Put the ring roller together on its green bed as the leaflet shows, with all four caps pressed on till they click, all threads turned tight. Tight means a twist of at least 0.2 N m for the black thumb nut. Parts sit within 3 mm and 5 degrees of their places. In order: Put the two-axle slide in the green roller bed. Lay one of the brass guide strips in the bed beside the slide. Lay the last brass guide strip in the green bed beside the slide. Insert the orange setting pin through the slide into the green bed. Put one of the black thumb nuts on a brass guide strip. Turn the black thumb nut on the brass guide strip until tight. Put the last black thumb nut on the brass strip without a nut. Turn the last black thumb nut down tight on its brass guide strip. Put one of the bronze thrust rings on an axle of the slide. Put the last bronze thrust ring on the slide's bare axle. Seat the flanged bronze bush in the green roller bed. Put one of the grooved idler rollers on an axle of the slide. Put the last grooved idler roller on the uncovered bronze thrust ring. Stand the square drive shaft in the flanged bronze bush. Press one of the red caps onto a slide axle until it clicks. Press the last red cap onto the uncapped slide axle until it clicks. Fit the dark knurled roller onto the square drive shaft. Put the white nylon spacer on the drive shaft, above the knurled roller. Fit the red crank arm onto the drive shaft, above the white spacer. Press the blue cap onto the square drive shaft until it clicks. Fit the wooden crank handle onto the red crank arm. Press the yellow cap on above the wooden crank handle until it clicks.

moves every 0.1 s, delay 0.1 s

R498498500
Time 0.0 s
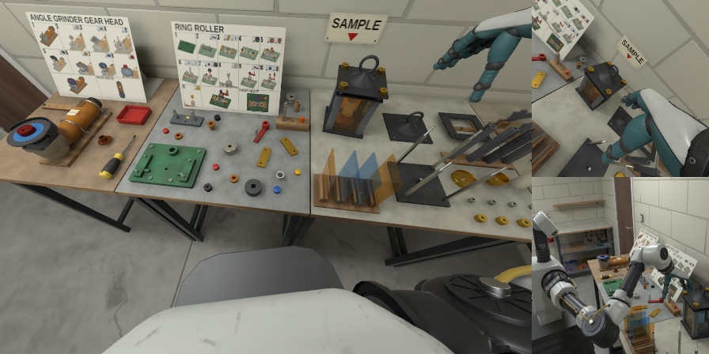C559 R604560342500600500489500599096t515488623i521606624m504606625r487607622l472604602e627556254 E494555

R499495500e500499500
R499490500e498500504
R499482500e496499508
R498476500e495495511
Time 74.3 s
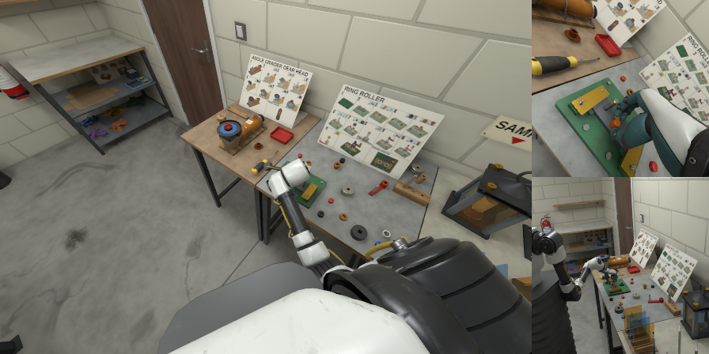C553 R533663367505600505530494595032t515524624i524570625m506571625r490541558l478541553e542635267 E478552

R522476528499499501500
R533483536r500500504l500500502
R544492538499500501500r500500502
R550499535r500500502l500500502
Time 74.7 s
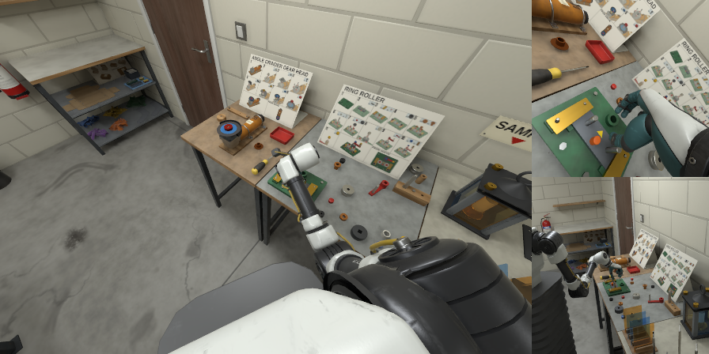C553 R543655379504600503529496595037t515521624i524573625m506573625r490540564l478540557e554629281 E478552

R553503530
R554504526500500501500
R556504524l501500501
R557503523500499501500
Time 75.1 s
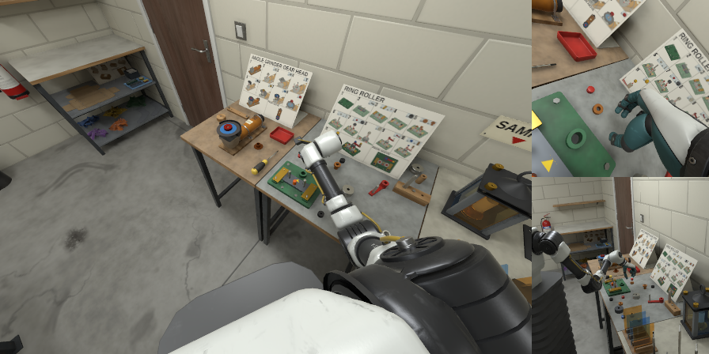C553 R564657391503600502530498595037t515521624i524573625m506573625r490540566l478540558e568621289 E478552

R557504523500499501500l500499501
R555506523500498501500l500499501
R546512520
R537516518500500500500
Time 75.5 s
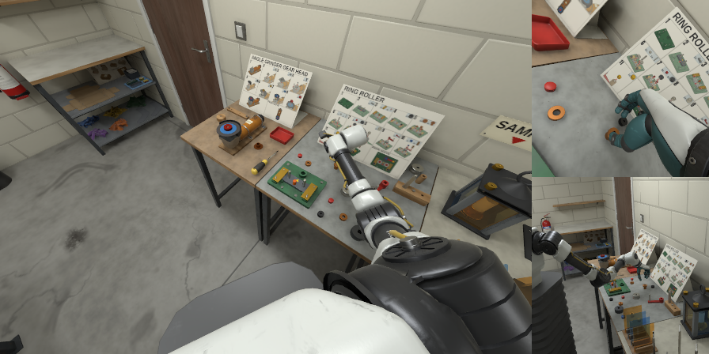C553 R589661402501600501528499596037t515521624i524573625m506573625r490540566l478539560e574612298 E478552

R527520515500501501500
R515520509500502500500
R504518503500502500500
R498510500500501499500
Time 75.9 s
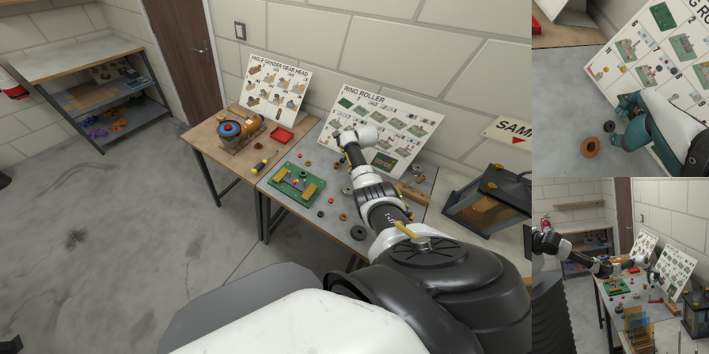C553 R597668407499600500530500595037t515521624i524573625m506573625r490540566l478539560e569605307 E478552

hold
R498498498
hold
hold
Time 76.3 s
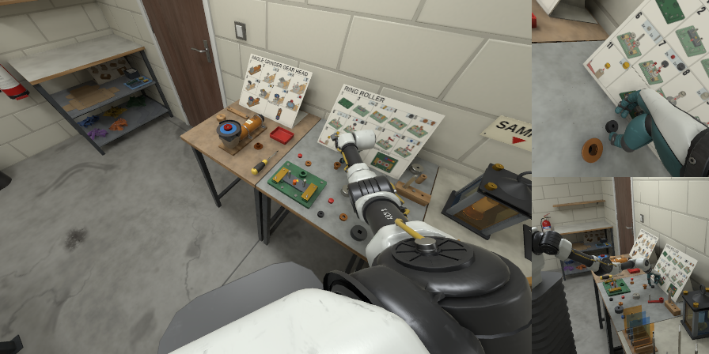C553 R597670407500600500530500595037t515521624i524573625m506573625r490540566l478539560e567605308 E478552

hold
hold
R498497497
hold
hold
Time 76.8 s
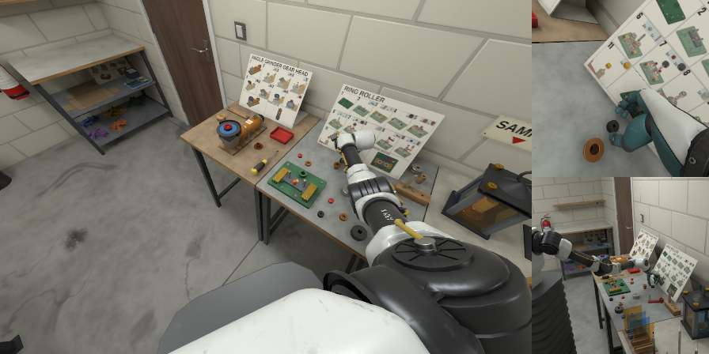C553 R597670407500600500530500595037t515521624i524573625m506573625r490540566l478539560e568605307 E478552

hold
R500503496t500504500i499497500m500497500
R500508495t500505500i499496500m500495500
R500509495t500505500i500496500m500495500
R499505497t500504500i500496500m500495500
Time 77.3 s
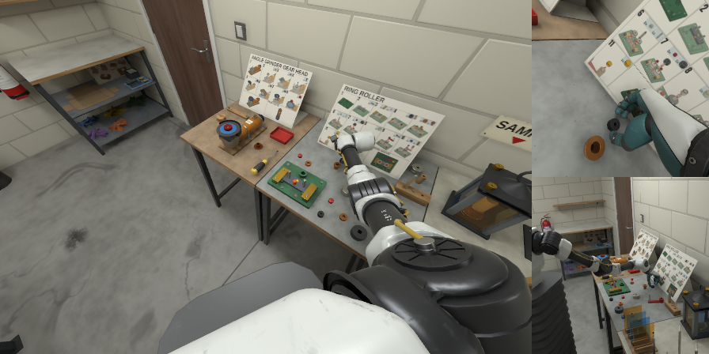C553 R597673406500600500530500595030t515525624i523570625m506569625r490540566l478539560e567605308 E478552

R499501498t500504500i500496500m500495500
Rt500504500i500496500m500495500
Rt500504500i500496500m500495500
Rt500499500i500496500m501500500
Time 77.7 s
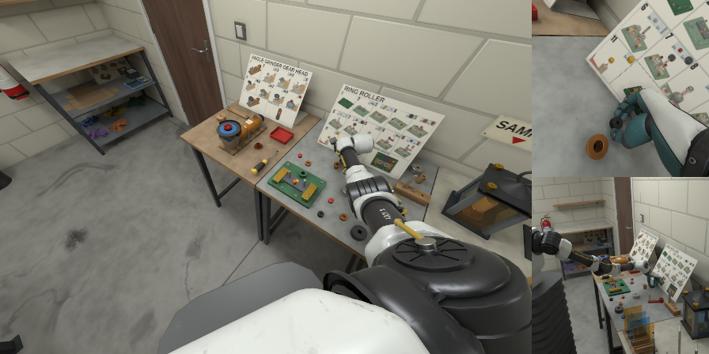C553 R597674406500600500530500595021t515528625i524566625m506564626r490540566l478539560e566605308 E478552

Rt500501499i500501500m500499499
Rt500509498i500498499m500496498r500500499l501500499
R499496498t501514497i499496499m499494498r500500497l501500497
R499493498t501510497i499496499
